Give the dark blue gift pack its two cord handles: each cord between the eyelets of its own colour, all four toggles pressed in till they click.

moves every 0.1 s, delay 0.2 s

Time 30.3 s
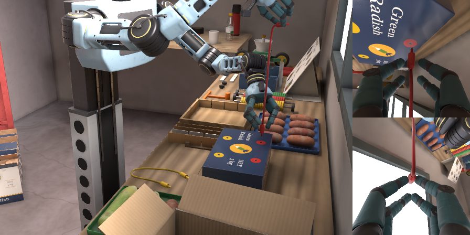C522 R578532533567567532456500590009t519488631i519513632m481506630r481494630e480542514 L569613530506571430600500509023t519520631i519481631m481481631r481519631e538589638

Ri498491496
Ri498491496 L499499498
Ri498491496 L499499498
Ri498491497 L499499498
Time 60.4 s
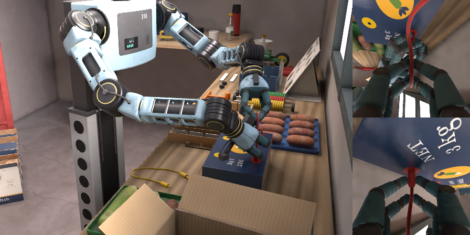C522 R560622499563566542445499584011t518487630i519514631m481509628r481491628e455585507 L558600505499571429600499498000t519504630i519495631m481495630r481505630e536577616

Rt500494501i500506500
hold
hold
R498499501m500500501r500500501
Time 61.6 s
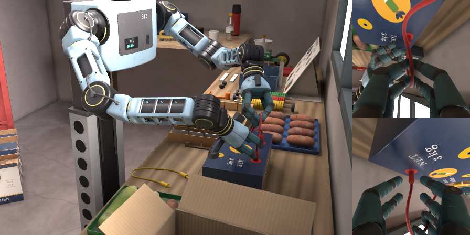C522 R551617493563566541445499584030t518477631i519523631m481524631r481476631e448585504 L561602507504572430600500506000t519504630i519495631m481495630r481505630e536578617

R476470486 L519508514502484500500t500483489i500529479m500528480r500472480
R480475489 L515507511502487500500t500503498i500505494m500504495r500496495
R487484493 L510504508t500519501i500484500m500483500r500517500
R493491497 L505502505501496500500t500520502i500480501m500480501r500520501
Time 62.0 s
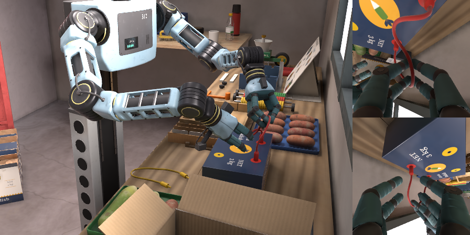C522 R543608488563566541446500584030t518477631i519523631m481524631r481476631e440584499 L568605511516573434597501524000t519504630i519495631m481495630r481505630e537580619

Lt500517502
L500500502500499500500
L499499505
L497499509
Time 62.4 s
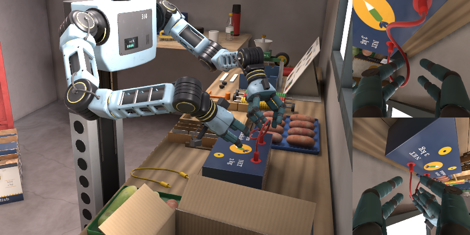C522 R540605486563566542445499584030t518477631i519523631m481524631r481476631e438582497 L570606512519574436596500529030t519524631i519478631m481478631r481522631e537580620

L496499513
L495499515m500499500r500501500
L495499516
L494499517
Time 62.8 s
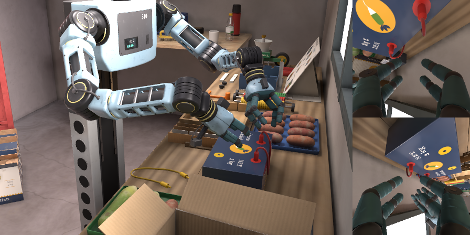C522 R540605486563566542445499584030t518477631i519523631m481524631r481476631e438582497 L569606515520574436596500530034t519526631i519475631m481475631r481525631e537581622

L494498519
L493496522
L492495526
L490493529
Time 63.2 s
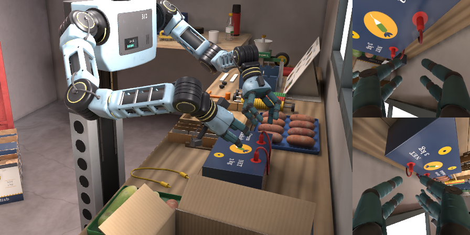C522 R540605486563566542445499584030t518477631i519523631m481524631r481476631e438582497 L567606520520574436596500530034t519526631i519475631m481475631r481525631e538584627

L491494528
L492494524
L495496517
L497497509
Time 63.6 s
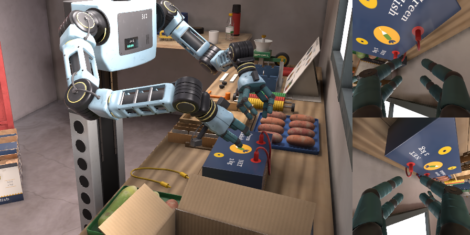C522 R540605486563566542445499584030t518477631i519523631m481524631r481476631e438582497 L565604529520574436595500530034t519526631i519475631m481475631r481525631e539587635

hold
hold
hold
hold
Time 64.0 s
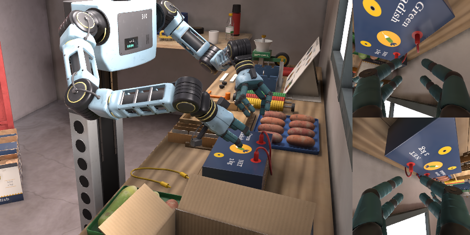C522 R540605486563566542445499584030t518477631i519523631m481524631r481476631e438582497 L564603531520574436596500529034t519526631i519475631m481475631r481525631e539587638

R496496502500502500500t500499500i500501500m500501500r500499500 L495500509t500498500i500503500m500503500r500497500
R491493503499505500500 L491501519500501500500t500495499i500509498m500509498r500491498
R484487505499508501500 L484503533500502500500t500498499i500504499m500504499r500496499
R478482507499512502500 L478504546500503500500t500501500i500498500m500499500r500501500
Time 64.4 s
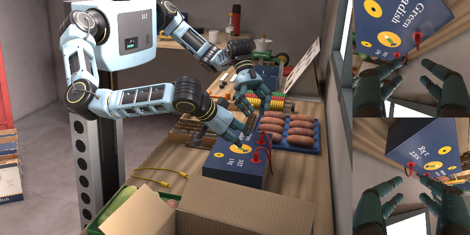C522 R540605486563566541446499584031t518477631i519523631m481524631r481476631e438582497 L563603532519574436596500529033t519525631i519476631m481476631r481524631e539588638

R473477509499515502500e465502496 L473506555499504500500t500502501
R469473511499517502500e462499496 L471507561499504500500i500496501
R467472512499518502500 L470508563500504500500
R467472512499518502500 L469507563500504500500
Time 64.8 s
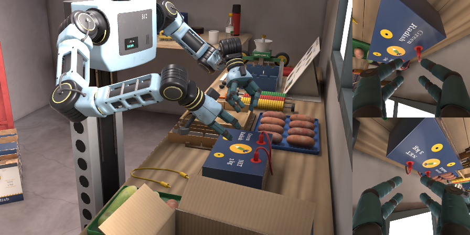C522 R533599488567568531458500591032t518476631i519524631m481524631r481476631e429583496 L557605547518574435596500527031t519524631i519477631m481477631r481523631e538591651

R469474511499517502500 L469507561500504500500
R473477510499515502500 L471506557500504500500
R479482507500512502500 L476505546
R485487505500509502500 L482504534500503500500
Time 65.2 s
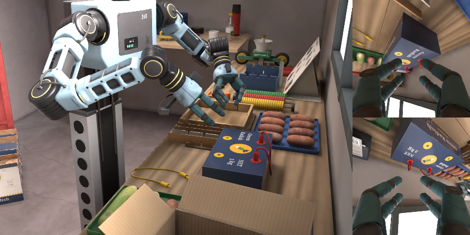C522 R523590491570569516478500597032t518476631i519524631m481524631r481476631e415581495 L548607567516573434597500523032t519524631i519476631m481476631r481524631e534590673

R491492503 L489503520
hold
hold
hold
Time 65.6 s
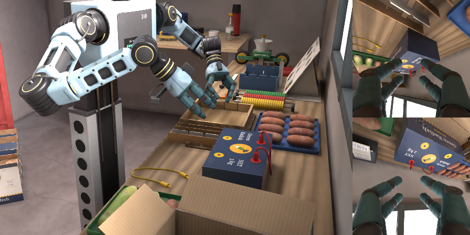C522 R518586493570571509487500599032t518476631i519524631m481524631r481476631e410578494 L542608577514573433598500520032t519524631i519476631m481476631r481524631e530584688

hold
hold
B499495502
B497485506
B494474511
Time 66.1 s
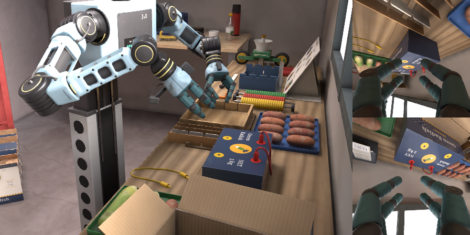C522 R518586493570571509488500599032t518476631i519524631m481524631r481476631e410578494 L542608578514573433598500520032t519524631i519476631m481476631r481524631e529583690

R495500496 B492464516
B490455519
B489448522
B488443524
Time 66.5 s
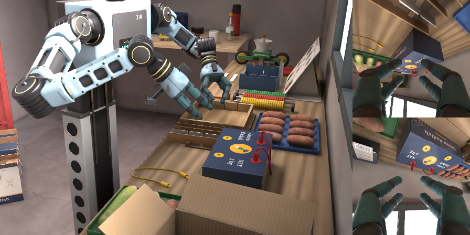C522 R515586488570571511484500599032t518476631i519524631m481524631r481476631e406578486 L536609574516573433597500523032t519524631i519476631m481476631r481524631e520583685

B488440526
B487438527
B487438527
B488440526
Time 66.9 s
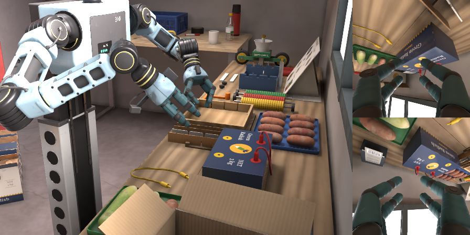C522 R506586475569571516477500597032t518476631i519524631m481524631r481476631e398578466 L521608563520573435595500530032t519524631i519476631m481476631r481524631e497583673

B489444524
B489449522
B491457519
B493466515
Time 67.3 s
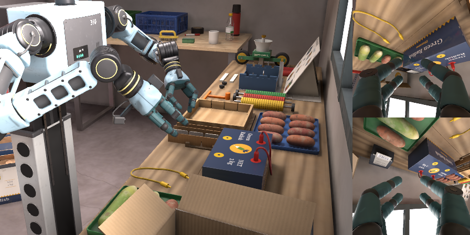C522 R497586461567571521470500595032t518476631i519524631m481524631r481476631e391578444 L506608550526573437593500537032t519524631i519476631m481476631r481524631e473583657

B495475510
B497486506
L500500503
hold
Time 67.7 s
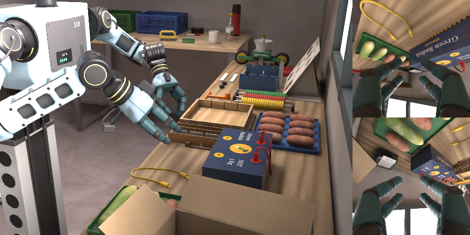C522 R493586452566571525465500594032t518476631i519524631m481524631r481476631e388578430 L497608541529573438591500542032t519524631i519476631m481476631r481524631e460583648

hold
hold
hold
hold
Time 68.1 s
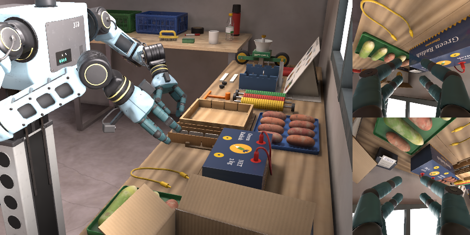C522 R494586453566571525465500594032t518476631i519524631m481524631r481476631e388578429 L497609542529573438591500542032t519524631i519476631m481476631r481524631e459583647

hold
hold
L501507498499500500500t500498500i500502500m500502500r500498500
L503516493498500499500t500495499i500507499m500506499r500494499
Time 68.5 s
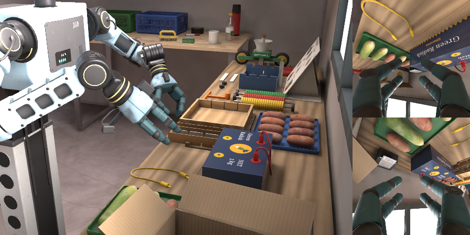C522 R493586452566571525465500594032t518476631i519524631m481524631r481476631e388578429 L497608541529573438591500542032t519524631i519476631m481476631r481524631e459583647

L506529486497500498500t500499500i500501500m500501500r500499500
L509539481496501498500t500493498i500510497m500510498r500490498
L511546478496501498500t500501501i500499501m500499501r500501501
L511550476496501498500i500498501
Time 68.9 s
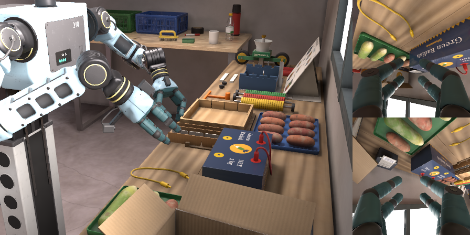C522 R493586452566571525465500594032t518476631i519524631m481524631r481476631e388578429 L498613539529572437591500542026t519521631i519479631m481479630r481521630e458586645

L510550476497500498500t500503501
L509548477497500498500
L509545478i500499500e499518475
L509541480m500499500r500501500
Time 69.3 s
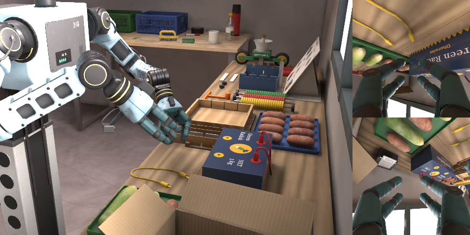C522 R494586452566571525465500594032t518476631i519524631m481524631r481476631e388578429 L502628531530568433591500541026t519522632i519479631m481480631r481520631e455594638

L507534483
L506526487
L503516492
L501508497
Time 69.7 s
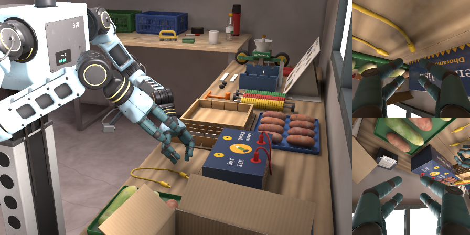C522 R493586452566571525465500594032t518476631i519524631m481524631r481476631e388578429 L505642524530567432591500541027t519522631i519478631m481478631r481522631e455599630

hold
hold
hold
hold
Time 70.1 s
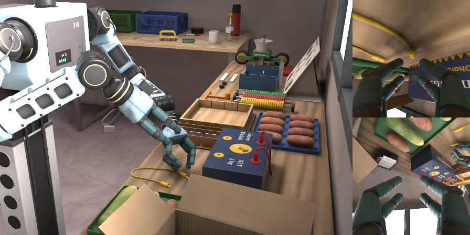C522 R493586452566571525465500594032t518476631i519524631m481524631r481476631e388578429 L506646522531567432591500541027t519522631i519478631m481478631r481522631e455601627

hold
L500500500
L500502499
L500503498
L501504497
L501504497
L501504497
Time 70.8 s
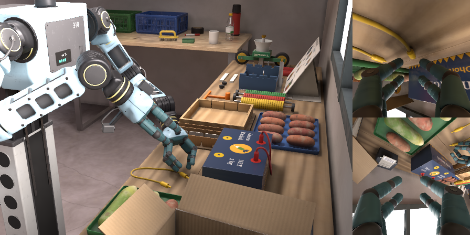C522 R493586452566571525465500594032t518476631i519524631m481524631r481476631e388578429 L506647522531567432591500541027t519522631i519478631m481478631r481522631e455601627

L500505498500499500500
L500506500
L499506500
L499506501
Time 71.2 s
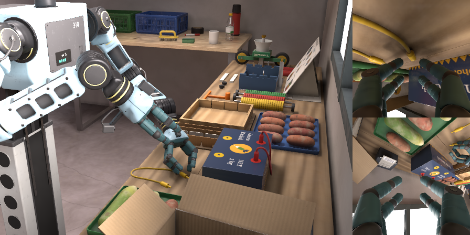C522 R493586452566571525465500594032t518476631i519524631m481524631r481476631e388578429 L507648520531567432591500541027t519522631i519478631m481478631r481522631e455602625

L499507500
L499507501
L499507501
L499499501
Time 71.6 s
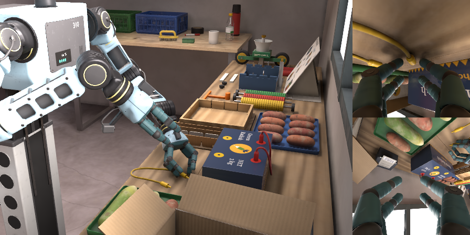C522 R493586452566571525465500594032t518476631i519524631m481524631r481476631e388578429 L507650520531567433591500542027t519522631i519478631m481478631r481522631e454603625

hold
hold
Li500499500
hold
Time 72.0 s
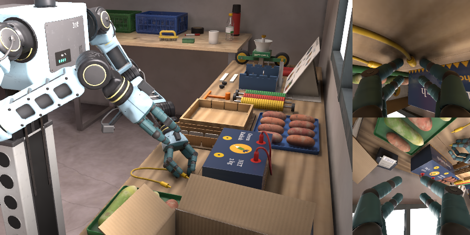C522 R493586452566571525465500594032t518476631i519524631m481524631r481476631e388578429 L507651520531567433591500542027t518522631i519479631m481478631r481522631e454603624

hold
Lt500496500i500504500m500504500r500496500
Lt500495500i500505500m500505500r500495500
L500500501t500495500m500505500r500495500
Lt500495500i500505500m500505500r500495500
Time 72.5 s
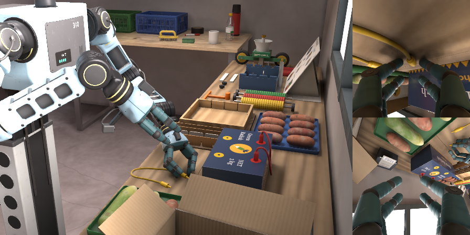C522 R493586452566571525465500594032t518476631i519524631m481524631r481476631e388578429 L507651520531567433591500542025t518520631i519479631m481479631r481521631e454603624

Lt500495500i500505500m500505500r500495500
Lt500495500i500505500m500505500r500495500
Lt500494500i500505500m500505500r500495500
Lt500499500i500501500m500505500r500495500
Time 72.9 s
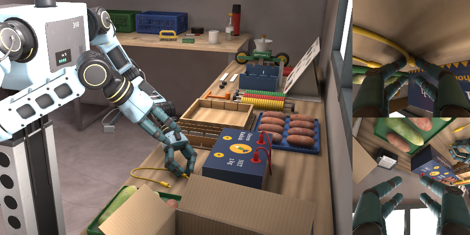C522 R493586452566571525465500594032t518476631i519524631m481524631r481476631e388578429 L507651520531567433591500542013t518514631i519485631m481485631r481515631e454603624

Lm500505500r500495500
Li500500499m500505500r500495500
Lm500505500r500495500
Lt500496499i500505499m500503499r500497499
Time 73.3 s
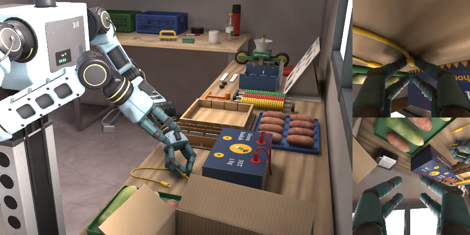C522 R493586452566571525465500594032t518476631i519524631m481524631r481476631e388578429 L507651520531567433591500542012t518513632i519485632m481491631r481509631e454603624

Lt500492497i500512496m500509495r500491495
Lt500488495i500518493m500514492r500486492
Lt500488494i500519491m500516491r500484491
Lt500491496i500514494m500511494r500489494
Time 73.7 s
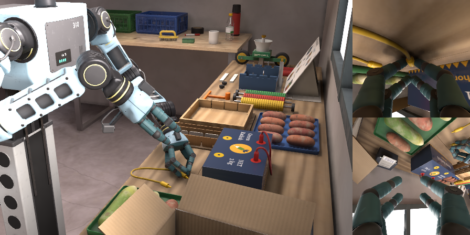C522 R493586452566571525465500594032t518476631i519524631m481524631r481476631e388578429 L507651520531567433591500542009t518512631i519486631m481494631r481506631e454603624

L499500501t500495498i500509497m500505497r500495497
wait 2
Li500509497m500506498
hold
Lt500493498i500511496m500508497r500492497
Lt500492497i500513495m500510496r500490496
L499497501t500491497i500514494m500511495r500489495
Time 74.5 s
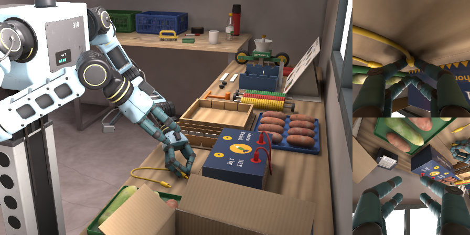C522 R493586452566571525465500594032t518476631i519524631m481524631r481476631e388578429 L507651520531567433591500542009t518512631i519487631m481494630r481506630e454603624

L499492501t500489496i500516493m500513494r500487494
L499485500t500493497i500511495m500508496r500492496
L499478500t500495498i500509497m500505498r500494498
L498471500
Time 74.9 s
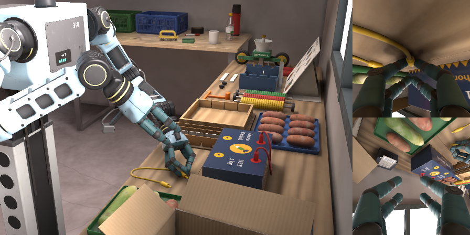C522 R493586452566571525465500594032t518476631i519524631m481524631r481476631e388578429 L507650520531567433591500542008t518511631i519487631m481494630r481506630e454603625

L498466500499500500500m500506497
L496460499r500494497
L495454498t501494498m500507497r500493497e509493504
L493448497499500499500i500510496e511493503
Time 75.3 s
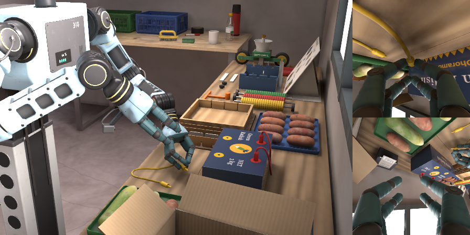C522 R493586452566571525465500594032t518476631i519524631m481524631r481476631e388578429 L506642520531567433591500542009t518512631i519487631m481494630r481506630e455602626

L491442496498500499500t500492497i500512495m500509496r500491496
L489438495498500499500t500491497i500514495m500510495r500490495
L487433494497500499500t500490496i500515494m500512494r500488494
L485432492497500499500t500489496i500517493m500514493r500486493
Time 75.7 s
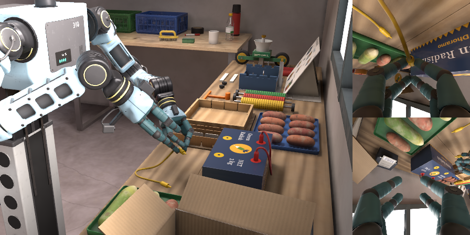C522 R493586452566571525465500594032t518476631i519524631m481524631r481476631e388578429 L505626519532566432591500542009t519512631i519487631m481494630r481506630e457600627

L484431491497500498500t500488495i500519492m500515492r500485492
L483430489497500498500e525493476
L483430489497500498500i500518491
L484431488496500498500
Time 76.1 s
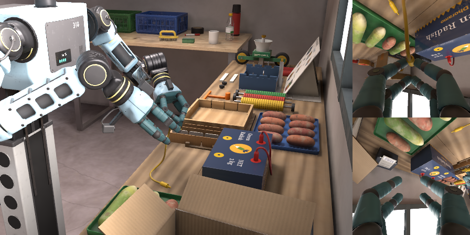C522 R493586452566571525465500594032t518476631i519524631m481524631r481476631e388578429 L500604517533564430591500543008t519511631i519487631m481494630r481505630e462599623

L485431487
L487431485496500499500
L489430484497500499500
L494430484497500499500
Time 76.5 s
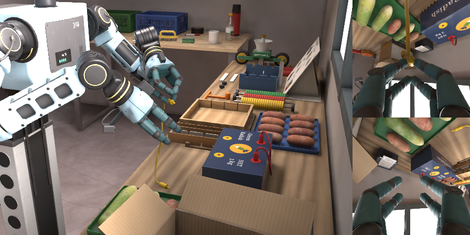C522 R493586452566571525465500594032t518476631i519524631m481524631r481476631e388578429 L495582513534561428590500543007t519511631i519488631m481494630r481505630e471596612

L499430483e533458455
L508432483498500499500e533448465
L518434484499500499500e530444471
R501501507500499500500 L530439486500500500500
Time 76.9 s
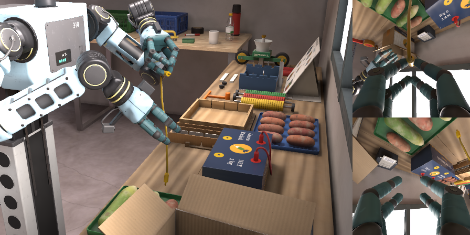C522 R493586452566571525465500594032t518476631i519524631m481524631r481476631e388578429 L493559507535558427590500543007t519511631i519488631m481494630r481505630e482586596

R504504515500498500500 L540445488501500501500
R508508527500496500500 L547455490502500501500
R512512538500494500500 L551464493503500501500
R515514545500493500500 L552473496503499501500
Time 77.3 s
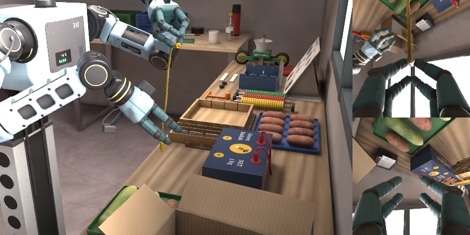C522 R494586454566571525464500593032t518476631i519524631m481524631r481476631e388578429 L502539501535559427590500543007t519511631i519488631m481494630r481505630e490568587

R516515549500492500500 L550480498503499501500
R516515550500492500500 L545486499503499501500
R516515551500492499500 L541490500503499501500
R516515550500492499500 L535493501502499501500
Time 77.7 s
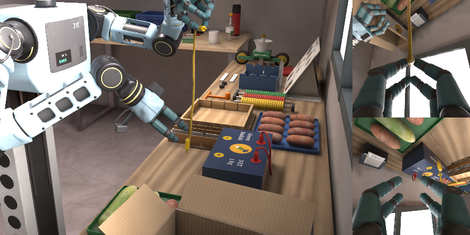C522 R499591466564571530458500591032t518476631i519524631m481524631r481476631e396583433 L518529498533563430590500543007t519511631i519488631m481494630r481505630e493556583

R515515549500492500500 L529496501502499501500
R513513542500493500500 L523497502
R510510533500495500500 L518498501501500500500
R506506521 L511499502t500491497i500513495m500511495r500490495
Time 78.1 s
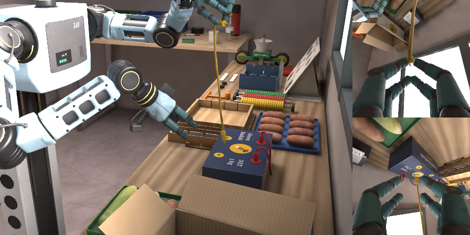C522 R505596482561571535450500587032t518476631i519524631m481524631r481476631e405588438 L530526498532566432590501543007t519511631i519488631m481494630r481505630e493548581

L505499501t500495498i500508497m500505498r500495498
hold
hold
L499500501m500506497r500494497
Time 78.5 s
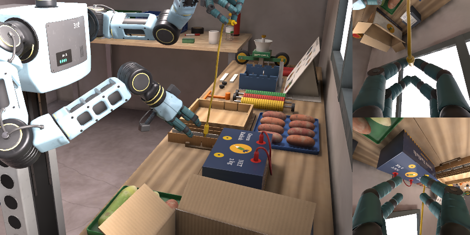C522 R508599491560571538446500584032t518476631i519524631m481524631r481476631e410590442 L535526498532566432590500543008t518511631i519487631m481494630r481506630e493546581

hold
hold
hold
hold
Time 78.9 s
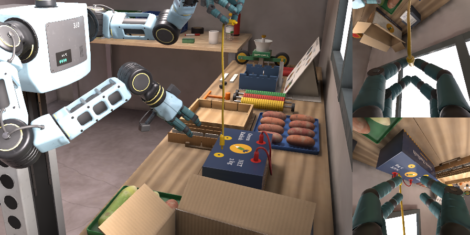C522 R508599491560571538446500584032t518476631i519524631m481524631r481476631e410590442 L535526498532566432590500543009t518512631i519487631m481494630r481506630e493546581

hold
hold
hold
hold
